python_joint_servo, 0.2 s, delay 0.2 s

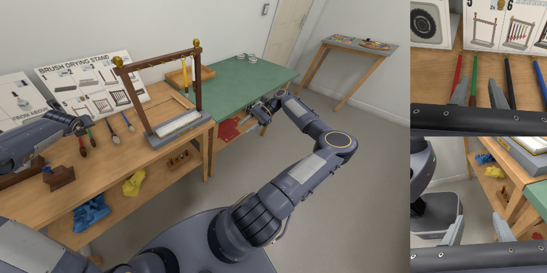R joints 79 52 75 66 -17 99 -104, 421 -431 874, 4 80 -60, 100 -1 5, 50. L joints -4 31 -4 82 123 -27 49, 686 295 935, 73 19 -66, 25 -97 0, 33. Torso joints 370. Base. Camera 44 -33 1381, 60 -27 -75, -41 -91 0
right.servo_j([1.374, 0.915, 1.300, 1.158, -0.301, 1.733, -1.820])
right.gripper.move(0.050)
left.servo_j([-0.063, 0.542, -0.076, 1.424, 2.149, -0.469, 0.859])
left.gripper.move(0.033)
torso.move(0.370)
base.move(0.000, 0.000, 0.000)

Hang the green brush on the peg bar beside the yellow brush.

right.servo_j([1.374, 0.915, 1.301, 1.158, -0.300, 1.734, -1.821])
left.servo_j([0.015, 0.618, -0.017, 1.314, 2.215, -0.496, 0.754])
